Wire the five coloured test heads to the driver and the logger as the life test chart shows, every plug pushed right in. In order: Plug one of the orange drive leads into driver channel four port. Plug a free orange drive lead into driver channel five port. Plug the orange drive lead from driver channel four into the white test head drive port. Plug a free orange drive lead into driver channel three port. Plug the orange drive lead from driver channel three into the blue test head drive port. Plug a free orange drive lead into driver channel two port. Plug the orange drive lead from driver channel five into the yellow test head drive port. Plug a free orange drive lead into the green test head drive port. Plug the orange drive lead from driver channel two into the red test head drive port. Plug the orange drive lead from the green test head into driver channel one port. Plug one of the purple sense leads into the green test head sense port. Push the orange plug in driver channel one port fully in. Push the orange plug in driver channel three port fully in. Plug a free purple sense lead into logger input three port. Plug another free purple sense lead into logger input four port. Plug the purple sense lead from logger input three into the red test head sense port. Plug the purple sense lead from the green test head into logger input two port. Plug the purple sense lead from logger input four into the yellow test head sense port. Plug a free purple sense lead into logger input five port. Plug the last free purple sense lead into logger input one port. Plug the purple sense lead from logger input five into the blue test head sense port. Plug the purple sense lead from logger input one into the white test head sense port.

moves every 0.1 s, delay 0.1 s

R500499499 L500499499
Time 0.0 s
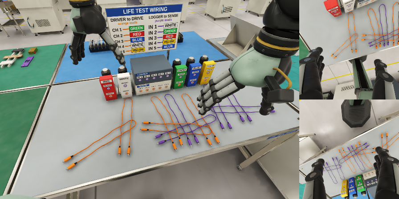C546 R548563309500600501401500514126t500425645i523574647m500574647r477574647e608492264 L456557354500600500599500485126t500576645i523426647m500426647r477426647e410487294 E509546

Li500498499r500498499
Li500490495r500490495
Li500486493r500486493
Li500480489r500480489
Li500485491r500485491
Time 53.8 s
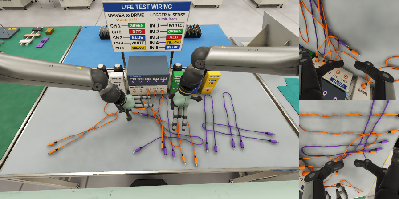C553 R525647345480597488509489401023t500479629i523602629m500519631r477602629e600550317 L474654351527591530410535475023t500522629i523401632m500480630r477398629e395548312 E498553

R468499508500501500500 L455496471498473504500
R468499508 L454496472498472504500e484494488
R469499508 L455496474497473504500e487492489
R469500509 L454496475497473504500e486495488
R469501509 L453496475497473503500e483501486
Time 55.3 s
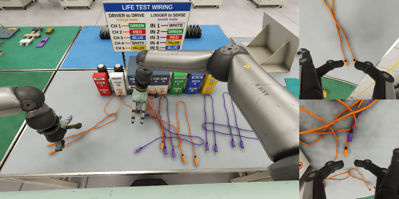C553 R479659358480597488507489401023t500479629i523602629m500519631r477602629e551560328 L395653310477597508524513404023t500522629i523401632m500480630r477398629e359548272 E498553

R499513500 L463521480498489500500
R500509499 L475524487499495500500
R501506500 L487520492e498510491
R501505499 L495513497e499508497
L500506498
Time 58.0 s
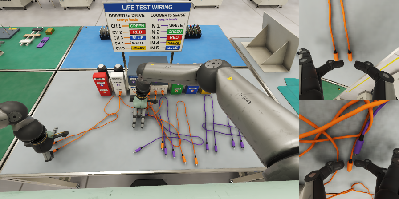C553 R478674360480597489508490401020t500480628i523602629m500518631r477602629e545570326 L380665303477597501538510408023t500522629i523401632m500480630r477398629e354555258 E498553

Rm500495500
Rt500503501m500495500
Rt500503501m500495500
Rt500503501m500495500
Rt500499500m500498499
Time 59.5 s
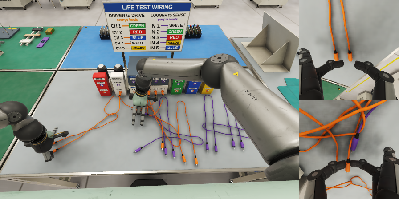C553 R478667359480597488508490401006t500485629i523589640m500509630r477589640e548566327 L380665303477597501538510408023t500522629i523401632m500480630r477398629e354555257 E498553

R501489499
R501494499i500497501m500488493r500497502
hold
R501499499i500497502
Ri500495502r500500499
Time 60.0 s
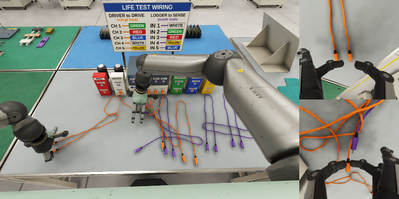C553 R479663359480597488508489401006t500485629i523583643m500509630r477584643e549563328 L380665303477597501538510408023t500522629i523401632m500480630r477398629e354555257 E498553

R501498498t500510495i500497502m500486491r500502499
R501492495t500515491i500499500m500479484r500501499e502493500
R503485491t500516490i500499500m500476482r500498501
R511476485t500517489i500499500m500475481r500499500
R521469481i500498501r500498501
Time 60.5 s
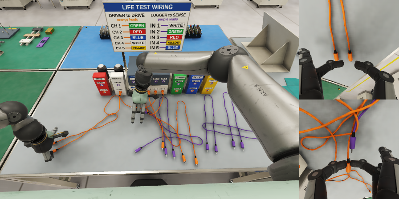C553 R479659356480597488508489401005t500486629i523580644m500509630r477583643e551560328 L380665303477597501538510408023t500522629i523401632m500480630r477398629e355555257 E498553

R538471482499501500500r500498501
R551477485498505500500r500497501
R556488491497513500500
R556497496495521500500
R554504499494525501500i500499500r500497501e549504484
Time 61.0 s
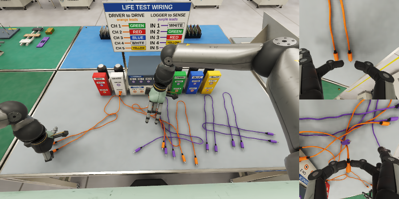C553 R503647350478597489494487401005t500486629i523578645m500509631r477580644e578554326 L380665303477597501538510408023t500522629i523401632m500480630r477398629e354555257 E498553

R553506502493527502500e547507481
R551507503493527502500e543510478
R551509503494527502500e541510475
R551509505495527503500e539508473
R552511507495528503500
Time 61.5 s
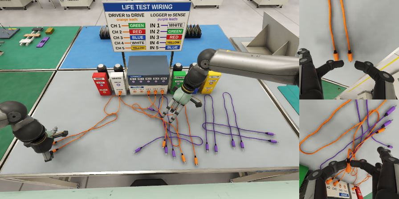C553 R531651352469595491447475419005t500486629i523577645m500509631r477578645e604557315 L380665303477597501538510408023t500522629i523401632m500480630r477398629e354555257 E498553

R550511509495528504500
R548512512496527505500
R546514517497527505500
R540516523497527505500
R529518534498525505500
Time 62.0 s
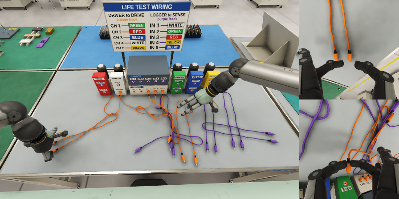C553 R557658360459591502416463459005t500486629i523577645m500509631r477578645e620563300 L380665303477597501538510408023t500522629i523401632m500480630r477398629e354555257 E498553

R516518541499521504500
R507513539500514502500
R503508533500507501500
R501502521
R501500512e488498509
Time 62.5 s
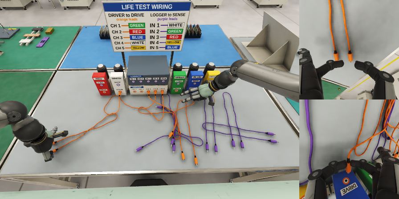C553 R563666380455589512411457485005t500486629i523577645m500509631r477577645e615569304 L380665303477597501538510408023t500522629i523401632m500480630r477398629e354555257 E498553

hold
hold
R500499500501500500500
R500499500
hold
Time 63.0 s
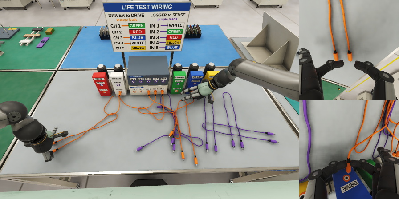C553 R563666382456589513411458484005t500486629i523577645m500509631r477577645e612569306 L380665303477597501538510408023t500522629i523401632m500480630r477398629e354555257 E498553

hold
R501499502499502500500
R501500505498504500500
R501500508498504500500
R500500508499502500500
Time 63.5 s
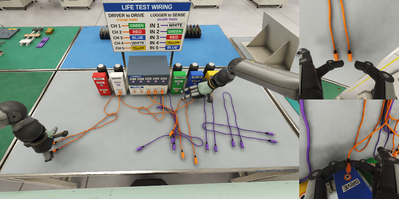C553 R563666384456589513410457489005t500486629i523577645m500509631r477577645e611569307 L380665303477597501538510408023t500522629i523401632m500480630r477398629e354555257 E498553

R501499508499501500500
R501499506
R501499505
R500499503
R501498502
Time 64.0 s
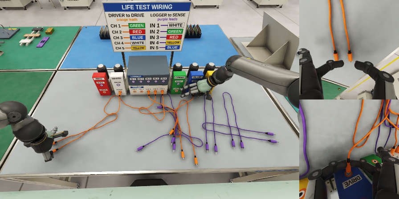C553 R563666388456589512410457491005t500486629i523577645m500509631r477577645e606570311 L380665303477597501538510408023t500522629i523401632m500480630r477398629e354555257 E498553

R502497502
R501497503
R501497504501500500500
R501497506502497499500
R501497507503495499500
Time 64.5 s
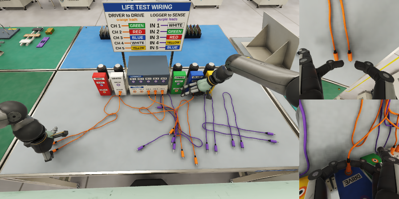C553 R564666389456589512410457490005t500486629i523577645m500509631r477577645e605570312 L380665303477597501538510408023t500522629i523401632m500480630r477398629e354555258 E498553

R500497509503496500500
R500496510503497500500
R500496509
R500496508t500516490m500474480
hold
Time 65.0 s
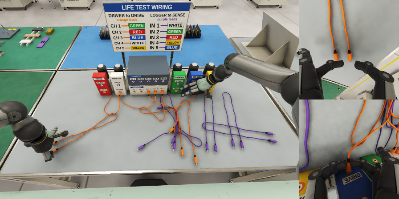C553 R564666391457589511410459484005t500486629i523577645m500509631r477577645e603569314 L380665303477597501538510408023t500522629i523401632m500480630r477398629e354555258 E498553

hold
R499497506
R499497503
R499497501
R499498499
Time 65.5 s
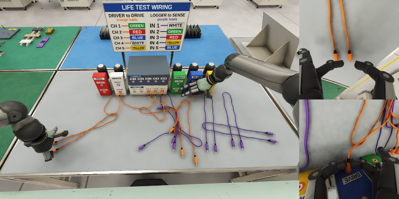C553 R564666391457589512410459484005t500486629i523577645m500509631r477577645e603569313 L380665303477597501538510408023t500522629i523401632m500480630r477398629e354555258 E498553

hold
hold
Rt500513492m500480487
Rt500505497m500492496
Rt500499500m500499500
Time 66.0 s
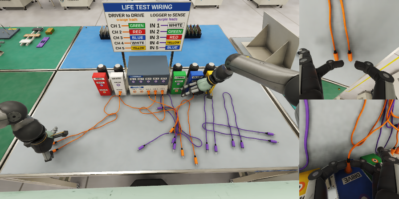C553 R564666390457589512410459484005t500486629i523577645m500509631r477577645e604569312 L380665303477597501538510408023t500522629i523401632m500480630r477398629e354555257 E498553

Rm500501500
Rt500499500
Rm500500499
Rt500497499m500502499
R500499499t500493499i500508496m500508499r500508496
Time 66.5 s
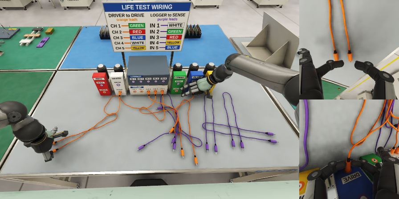C553 R564666390457589512410459483009t500484629i523577645m500511631r477577645e604569312 L380665303477597501538510408023t500522629i523401632m500480630r477398629e354555257 E498553

Rt500491499i500514492m500511499r500514492
Rt500494500i500514492m500507500r500514492
Rt500499500i500513492m500503500r500513492
Ri500510493r500510494
R501498498i500509494m500499500r500508494
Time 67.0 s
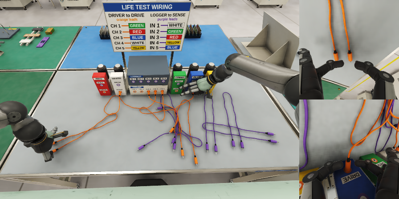C553 R564666390457589512410459483025t500477628i523594636m500520630r477594636e604569312 L380665303477597501538510408023t500522629i523401632m500480630r477398629e354555257 E498553

R503494494i500507494r500506495
R504488487
R504483474
R503481462500499500500i500502499
R499483454500493500500r500504496
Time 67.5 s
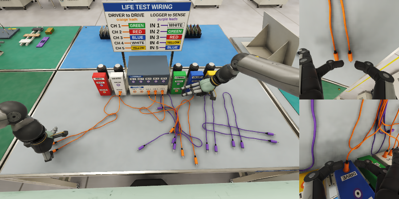C553 R565660382457589513410459483023t500478629i523602629m500519630r477599633e612567307 L380665303477597501538510408023t500522629i523401632m500480630r477398629e354555257 E498553

R493487452500485499500e520488480
R490492462500477498500e505488496
R490496474501470498500t500502500m500499500e492491512
R489498479501467498500i500499501m500498499r500504497
R488499480502466497500t500505498i500497502m500493497r500502498
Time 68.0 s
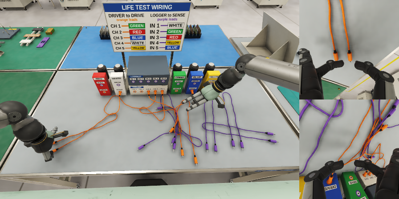C553 R561656362458591497423463449022t500479629i523603629m500519630r477598633e621561300 L380665303477597501538510408023t500522629i523401632m500480630r477398629e354555258 E498553

R487498481502467497500t500501500i500499500m500499500r500504496
R486498481502467498500t500503499i500499501m500495499r500501499
R485499483503468498500t500499501i500502498m500503502r500502498
R484499484503467499500
R484499484503467499500r500501499e478490518
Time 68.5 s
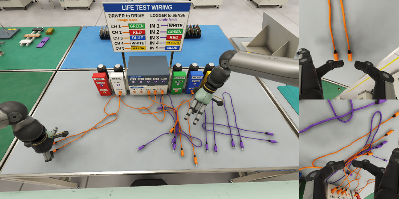C553 R554656352470593479467469411016t500481628i523602630m500515630r477602630e612557309 L380666303477597501538510408023t500522629i523401632m500480630r477398629e354555258 E498553

R483500485503467500500i500504497e476488517
R482500485503467500500i500504496e476491517
R482500486504467500500 Le500499502
R482500486504468501500i500504497e478494514
R482501487503468502500
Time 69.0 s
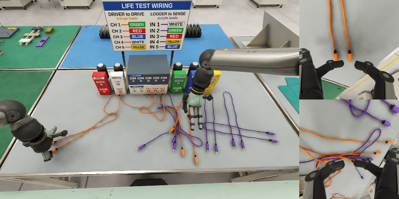C553 R545655344487595472527476407020t500480629i523599632m500518630r477602629e601551317 L380665303477597501538510408023t500522629i523401632m500480630r477398629e354556256 E498553

R483505486503468502500
R482503487503468502500i500501499
R482505486503468502500
R483507487502469503500
R483511487501475503500
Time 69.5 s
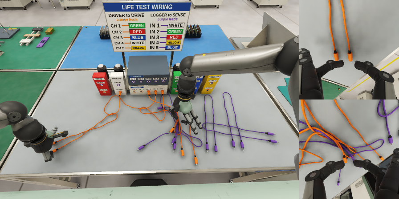C553 R535658337501596473577482439020t500480629i523603629m500518630r477602629e589549323 L380665303477597501538510408023t500522629i523401632m500480630r477398629e354555257 E498553

R485515488501484502500
R491515492501492501500
R496512496
R500506499
hold
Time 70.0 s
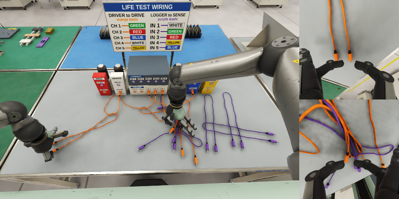C553 R529665333505597474589484457020t500480629i523603629m500518630r477602629e581553326 L380665303477597501538510408023t500522629i523401632m500480630r477398629e354555257 E498553

hold
hold
R500504498500501500500 L501505501
R500509498 L501511502501500501500
R501513498500501500500 L501514501e502507507
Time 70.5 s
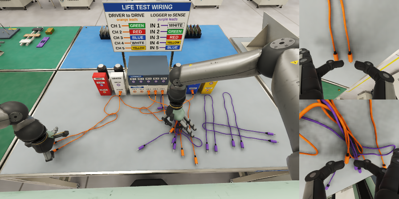C553 R529667333504597474588484456020t500480629i523603629m500518630r477602629e580554326 L380667303477597501538510408023t500522629i523401632m500480630r477398629e354555258 E498553

R501513499 L501514500e502509505
R501511499501501500500 L501512499e502507505
R501508499 L501509499e501503505
R501504499
L501500499
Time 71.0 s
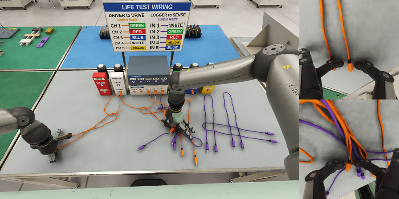C553 R529673333504597475588484455020t500480629i523603629m500518630r477602629e579558326 L380674304476597502538511408023t500521628i523401632m500480630r477398629e355558261 E498553

hold
Rt500502500m500498500 Lt500499501i500497497m500502500
Rt500505500m500495500 Lt500496501m500505500
hold
Rt500504500m500495500 Lt500496500m500505500
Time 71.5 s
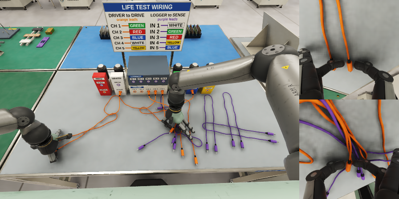C553 R529673333504597475588484455015t500483629i523603629m500515631r477602629e579558326 L380674304477597502538511408018t500519629i523402633m500483631r477398629e355558261 E498553

Rt500503500m500495500 Lt500497500i500496496m500505500
Rt500503500m500495500 Lt500497500m500505500
Rt500499499m500499499 Lt500497500m500505500
Rt500503498i500498502m500494497r500498502 Lt500499500m500500499
Rt500506496i500494505m500489493r500494505 Lt500499499i500496497m500504497r500501501
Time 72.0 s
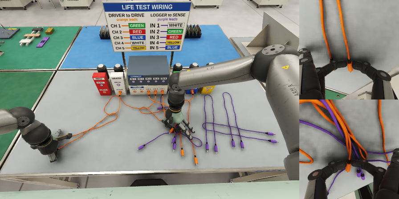C553 R529673333504597475588484455009t500485629i523603629m500512631r477602629e579558326 L380674304477597502538511408009t500515629i523402633m500489631r477398629e355558261 E498553

Rt500508496m500487493 Lt500497498i500499499m500509495r500504504
Ri500494505r500494505 Lt500494496i500503503m500512493r500506505
R501496499i500494505r500494505 L501495500i500507505m500510495r500506505
R501492499t500508496i500494505r500493505 L501491500t500493496i500506505m500510495r500506505
R501487499i500493505r500493505 L501487499t500495498i500507505m500507498r500506505
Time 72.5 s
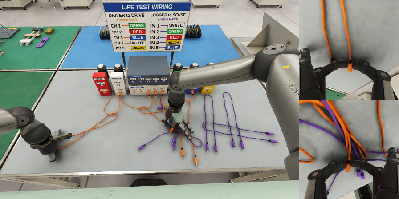C553 R529672333504597475588485455006t500486629i523595636m500510630r477594636e579558326 L380673304477597502538511408007t500515628i523405635m500491629r477403634e355558261 E498553

R501484499r500493504 L501484499t500497499i500507504m500504499r500507505
R501482499m500488493r500493504e501487501 L501482499i500505503r500507504
R501483499i500497502r500494503 L501482499i500505503r500504502
R501485499i500497502r500494503 L501485499i500506503r500505503
R501489499r500494503 L501489499i500505503r500506503
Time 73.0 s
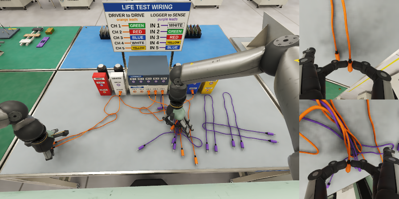C553 R529664333504597475588485455006t500486629i523588640m500510630r477584642e581552326 L380664304476597502538511408007t500515629i523413641m500490630r477412640e354556257 E498553

R500494499 L501494499
Li500503501r500504502
Li500502501r500503501
Ri500501499r500498501
hold
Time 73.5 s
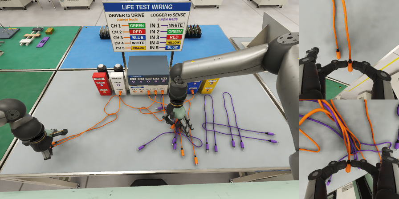C553 R529662333504597475588484455006t500486629i523586642m500510630r477579645e582550325 L380662304476597502538511408007t500515629i523419644m500490630r477419643e354556256 E498553

R501498499t500509495m500486492r500499500 L501498499t500496497m500505497
R502493500t500514491i500499500m500479486r500501499 L502492500t500494496m500509495r500499500
R503485500t500516489i500497501m500476482 L504484501t500492496i500501500m500511494r500500501
R509475502t500517489i500496502m500475482r500501500 L511476505i500502500r500501501
R517467506500501500500i500495503r500499500 L521469510t500492496i500502501m500511494r500503501
